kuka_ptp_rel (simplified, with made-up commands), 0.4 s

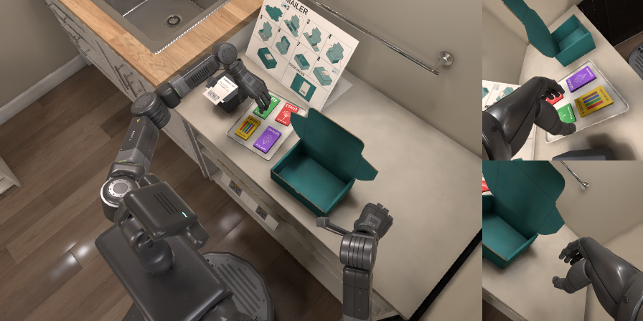R joints 45 39 -16 124 43 -95 25, 500 -226 955, 17 4 -98, 96 22 18, 40, tips 15 19 124, 21 75 126, 3 74 125, -13 75 121, -28 77 109. L joints 76 46 -57 57 103 -85 -69, 582 333 873, 0 0 -100, -25 97 0, 71, tips 15 -3 125, 21 -90 126, 4 -90 126, -13 -90 122, -27 -92 108. Torso joints 228. Base. Camera 100 -290 1979, 24 39 -89, 74 -66 -9

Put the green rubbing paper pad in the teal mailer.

R: PTP_REL {A1 0.20, A2 -0.19, A3 -0.27, A4 -0.40, A5 -0.17, A6 0.07, A7 -0.11}
R: GRIP(40.7)
L: PTP_REL {A1 0.12, A2 -0.39, A3 -0.06, A4 -0.86, A5 -0.05, A6 -0.13, A7 -0.42}
L: GRIP(71.0)
SET_base({forward 28.0, left 17.6, turn_left -1.53})
